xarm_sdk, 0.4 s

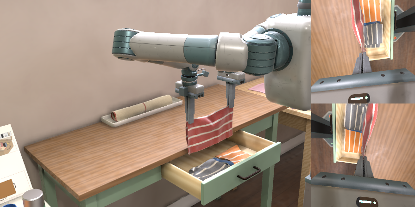R 464 -122 998, -1 0 -100, 100 -1 -1, 3. L 467 145 998, -1 0 -100, -100 1 1, 2. Base. Camera -589 1182 1622, 73 -59 -34, -64 -77 -4
right.set_servo_cartesian([463.9, -121.8, 998.0, -179.4, 0.1, 89.7])
right.set_gripper_position(18)
left.set_servo_cartesian([466.8, 144.9, 998.2, 179.7, 0.0, -90.5])
left.set_gripper_position(16)
base.move(0.0, 0.0, 0.0)

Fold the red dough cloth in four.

right.set_servo_cartesian([516.3, -122.6, 989.1, -179.1, 0.0, 89.6])
right.set_gripper_position(32)
left.set_servo_cartesian([519.3, 144.4, 989.3, 179.6, -0.2, -90.5])
left.set_gripper_position(11)
base.move(-0.1, 0.0, 0.0)
